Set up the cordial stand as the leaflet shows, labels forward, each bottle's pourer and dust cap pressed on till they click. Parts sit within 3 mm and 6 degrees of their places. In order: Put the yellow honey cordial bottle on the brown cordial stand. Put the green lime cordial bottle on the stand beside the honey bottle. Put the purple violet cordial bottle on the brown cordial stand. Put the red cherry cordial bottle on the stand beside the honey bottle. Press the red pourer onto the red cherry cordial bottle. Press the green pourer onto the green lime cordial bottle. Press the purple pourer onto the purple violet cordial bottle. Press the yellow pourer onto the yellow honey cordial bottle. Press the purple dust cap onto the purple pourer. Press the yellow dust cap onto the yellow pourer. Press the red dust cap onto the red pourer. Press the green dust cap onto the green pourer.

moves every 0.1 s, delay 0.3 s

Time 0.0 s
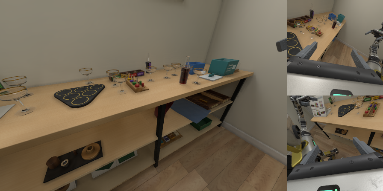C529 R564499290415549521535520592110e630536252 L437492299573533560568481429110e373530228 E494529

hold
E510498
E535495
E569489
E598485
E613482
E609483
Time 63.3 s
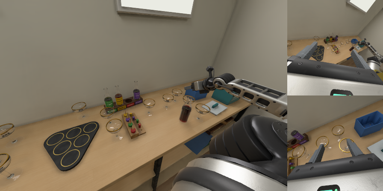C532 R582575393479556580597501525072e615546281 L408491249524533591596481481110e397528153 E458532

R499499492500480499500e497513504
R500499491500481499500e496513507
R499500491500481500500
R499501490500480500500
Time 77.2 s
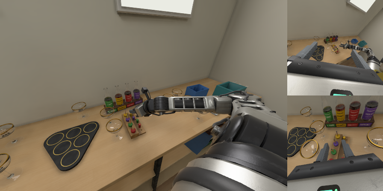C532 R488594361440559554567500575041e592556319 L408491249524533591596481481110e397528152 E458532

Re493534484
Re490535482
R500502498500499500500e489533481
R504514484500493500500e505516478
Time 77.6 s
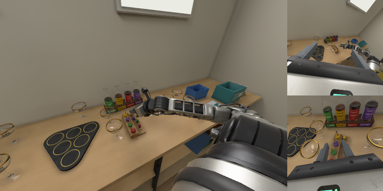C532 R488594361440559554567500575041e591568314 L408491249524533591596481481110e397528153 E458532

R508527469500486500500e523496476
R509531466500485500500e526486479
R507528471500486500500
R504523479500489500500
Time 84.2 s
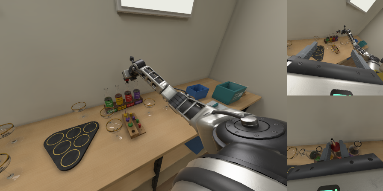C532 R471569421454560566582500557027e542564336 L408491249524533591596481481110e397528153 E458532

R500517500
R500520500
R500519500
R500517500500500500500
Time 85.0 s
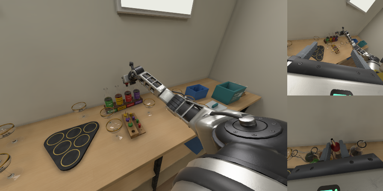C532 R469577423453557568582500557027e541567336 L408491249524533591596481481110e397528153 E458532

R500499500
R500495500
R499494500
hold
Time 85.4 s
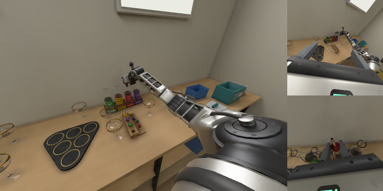C532 R469577423453557567582500557027e541567335 L408491249524533591596481481110e397528153 E458532

R500494500
hold
hold
hold
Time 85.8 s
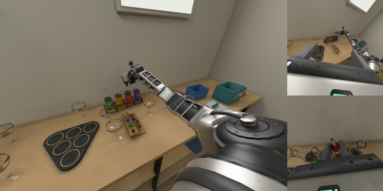C532 R469576423454560566582500557027e541566335 L408491249524533591596481481110e397528152 E458532

R500502499
R500505499500500500513
R500505499
hold
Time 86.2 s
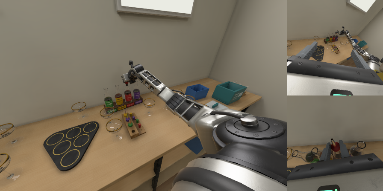C532 R469576423454559566582500557027e541566335 L408491249524533591596481481110e397528152 E458532

R500503500500500500500
R501500499
R506493492
R510487485
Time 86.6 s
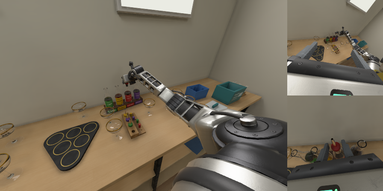C532 R469577423454559566582500557040e541566335 L408491249524533591596481481110e397528153 E458532

R514492474500498500500
R515502464500496500500
R514512458500495500500e537516486
R512519456499493500500
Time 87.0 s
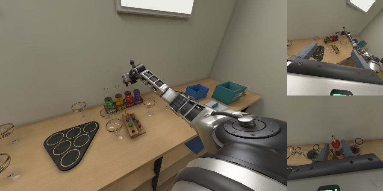C532 R472574418454559566582500557040e545567335 L408491249524533591596481481110e397528153 E458532

R511523455499491500500
R511524455500490500500
R511525455500490500500
R510526455500490500500
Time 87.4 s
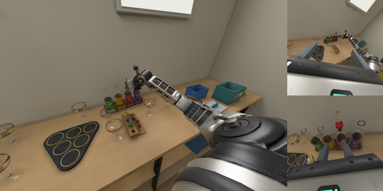C532 R478579400448559562576500564040e560573330 L408491249524533591596481481110e397528153 E458532

R508528456500490501500
R508529457500490501500
R507530458500490500500
R506531460500490500500
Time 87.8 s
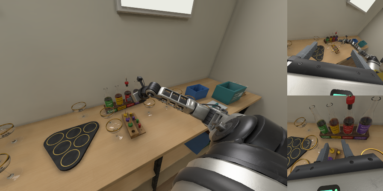C532 R482588383441559555568499574040e577574321 L408491249524533591596481481110e397528153 E458532

R504530465500492500500
R503527471499494500500
R502521479499496500500
R501515486500497500500
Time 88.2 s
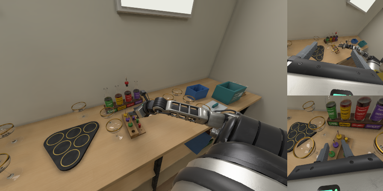C532 R485601365433558546556500583040e589573313 L408491249524533591596481481110e397528153 E458532

R500509493
hold
hold
hold
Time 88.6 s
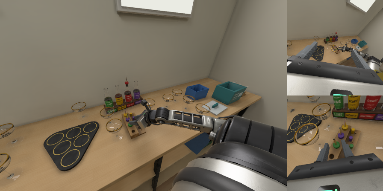C532 R485610355430558541550500586040e592575307 L408491249524533591596481481110e397528153 E458532

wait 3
R496508503
R491516506
R489519506
R491517505
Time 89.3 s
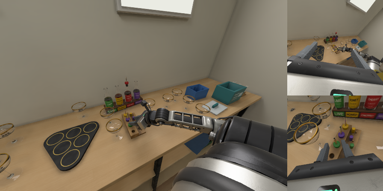C532 R485612355429558541550500587040e592575307 L408491249524533591596481481110e397528153 E458532

R493515504
R494512503
R496506502
hold
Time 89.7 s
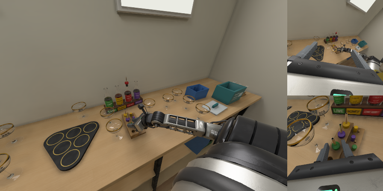C532 R481619357429558541550500587040e587581306 L408491249524533591596481481110e397528153 E458532

R500500500
R500500500500500500460
hold
hold
hold
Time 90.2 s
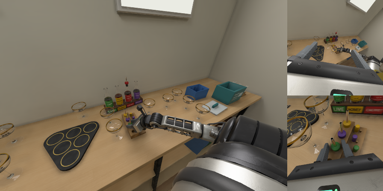C532 R480622358429558541550500587040e584583306 L408491249524533591596481481110e397528153 E458532

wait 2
R500490500
R500478500
R499469501500501500500e503487511
R497464503e501487513
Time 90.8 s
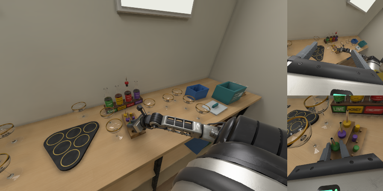C532 R480622358429558541550500587027e584583306 L408491249524533591596481481110e397528153 E458532

R493459506500501500500e495488516
R488455509
R482456513
R477460517
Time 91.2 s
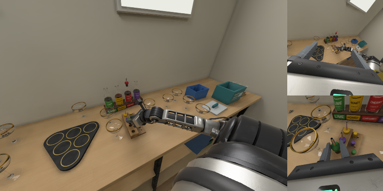C532 R479612358430558541551500586027e585579310 L408491249524533591596481481110e397528153 E458532

R472465521500501500500
R468469524500503500500
R467473528500507500500
R467476530500510500500
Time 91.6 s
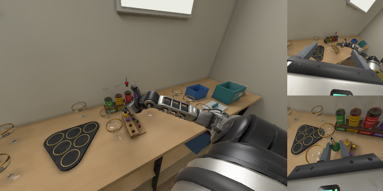C532 R472591364430558542551500586027e577577319 L408491249524533591596481481110e397528153 E458532

R468478532500511500500
R469479533501511500500
R473480530501510500500
R479483525500507501500
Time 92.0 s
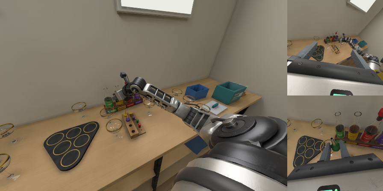C532 R458579376434559548559500581027e556577328 L408491249524533591596481482110e397528153 E458532

R485486520500504501500
R490490514501502500500
R495495508
R499498503500501500500
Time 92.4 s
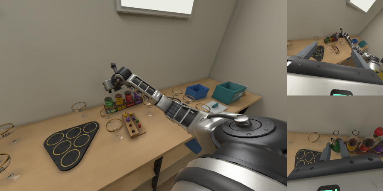C532 R447571388441559556569500572027e537572332 L408491249524533591596481481110e397528153 E458532

hold
hold
hold
hold
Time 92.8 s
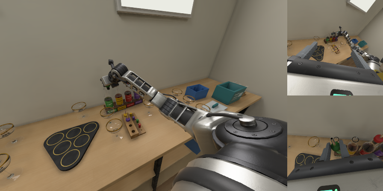C532 R444568392443558557571500571027e533570333 L408491249524533591596481481110e397528153 E458532

hold
R492501508
R484502517
R480503520
R481503519
R487505513
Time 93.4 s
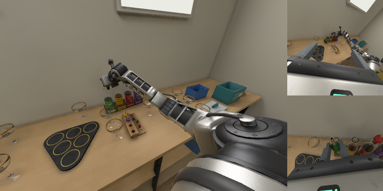C532 R443568394443558558571500570027e531569333 L408491249524533591596481481110e397528153 E458532

R494507506
R498510502
R499512501
R500517500
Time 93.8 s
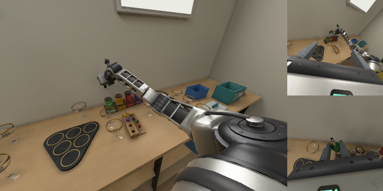C532 R435570401443559557571500571027e523565333 L408491249524533591596481481110e397528153 E458532

R500520500
R500520500
R500517500
R500518500499500499500
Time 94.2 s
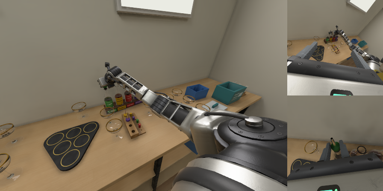C532 R435574402443558558571500571027e523567332 L408491249524533591596481481110e397528153 E458532

R500517500
R500511501
R500504501
R500499500
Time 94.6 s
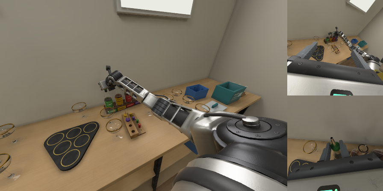C532 R434577402441555559571500571027e524569332 L408491249524533591596481481110e397528153 E458532

R499495500
R499494500
hold
R500494500
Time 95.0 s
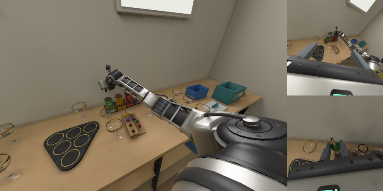C532 R435577402442558558571500570027e524568332 L408491249524533591596481481110e397528153 E458532

hold
hold
hold
R501502499
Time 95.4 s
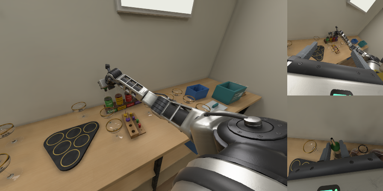C532 R435576402443559557571500571027e523567332 L408491249524533591596481481110e397528152 E458532

R501505499500500500513
R500505499
R500503500500500500500
R500503500
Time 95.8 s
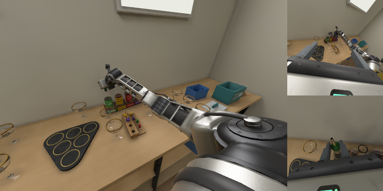C532 R435577402443558557571500571027e523567332 L408491249524533591596481481110e397528152 E458532

R502500499
R507493493
R514488487
R522495480500498500500
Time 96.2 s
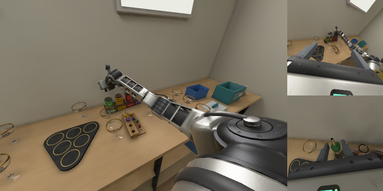C532 R435578402443558558571500571040e523568332 L408491249524533591596481481110e397528153 E458532

R529509476500496500500
R532522475500494500500e543523491
R533530475500493500500
R533534474500492500500
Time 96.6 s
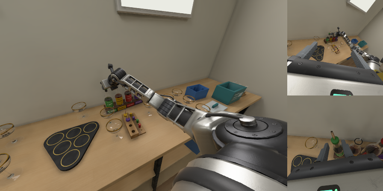C532 R442575395441558557570500572040e530570332 L408491249524533591596481481110e397528153 E458532

R533534474500491500500
R532534474500492500500
R532533475500493501500
R532533476500494501500
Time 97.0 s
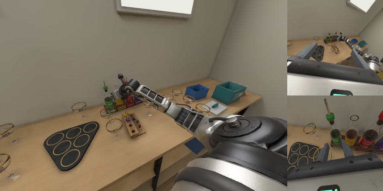C532 R456588384436557551562500579040e550579328 L408491249524533591596481481110e397528153 E458532

R531531477500496500500
R527527480499497500500
R523522484499497500500
R518518487500498500500
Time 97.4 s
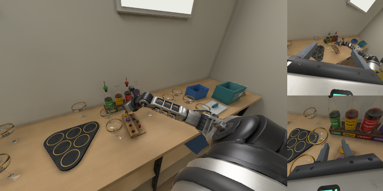C532 R470602373431557544554500584040e571580320 L408491249524533591596481481110e397528153 E458532

R513513490500498500500
R507507495
R502502499
R500501500
